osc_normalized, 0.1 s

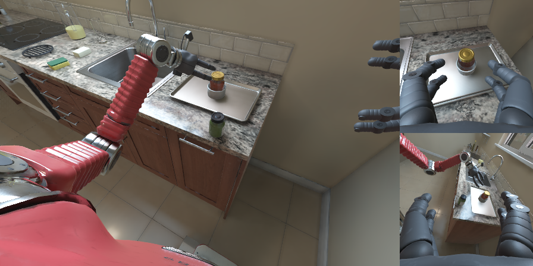R 457 -101 352, 12 93 -34, 93 1 36, 126, tips 18 -74 147, 18 74 147, -18 74 147, -18 -74 147. L 652 334 180, 80 -21 -56, -26 -97 0, 80, tips 19 48 146, 18 -48 146, -18 -48 147, -18 48 147. Camera 90 37 519, 58 32 -75, 48 -88 0

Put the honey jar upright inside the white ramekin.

done
